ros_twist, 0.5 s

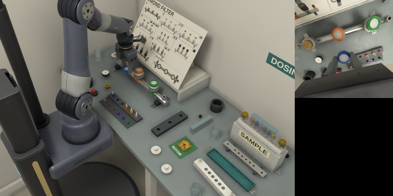R 394 132 941, 0 -1 -100, 1 -100 1, 41. Base. Camera -233 -850 1892, 43 57 -70, 79 -61 -1

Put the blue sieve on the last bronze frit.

twist: {linear: {x: 0.115, y: 0.202, z: -0.018}, angular: {x: 0.00, y: 0.00, z: 0.00}}
gripper: {position: 0.038}
cmd_vel: {linear: {x: 0.000, y: 0.000}, angular: {z: 0.000}}
